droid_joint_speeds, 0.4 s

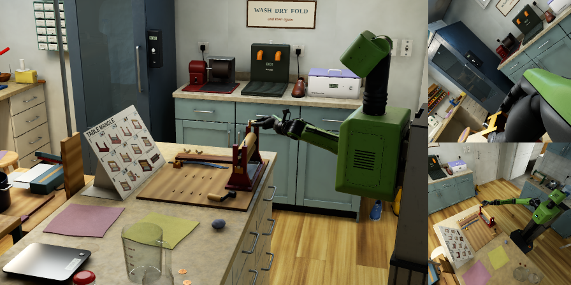R joints 13 51 87 -28 134, 641 -526 212, 96 22 -17, 23 -97 0, 13, tips 14 28 124, 15 66 125, 6 45 63, -10 44 55. Torso joints 715. Base. Camera -215 1442 889, 44 -83 -34, -88 -47 -1

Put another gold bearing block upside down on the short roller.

[0.00, -0.01, -0.01, 0.00, -0.02, 1.00, 0.000, 0.000, 0.000, 0.000, 0.000, 0.000, 0.000, 0.000, 0.000, 0.000, 0.000, 0.000, 0.000, 0.000, 0.000, 0.000]
